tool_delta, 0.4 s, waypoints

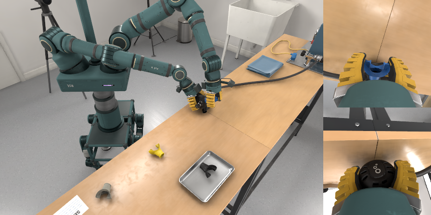R 183 753 861, 56 79 -24, 50 -9 86, 67. L 245 704 813, 17 96 -21, -61 -6 -79, 49. Camera 781, -1 67 74, 100 2 0

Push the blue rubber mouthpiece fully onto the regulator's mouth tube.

R503500499501500499486 L505499501501500500489
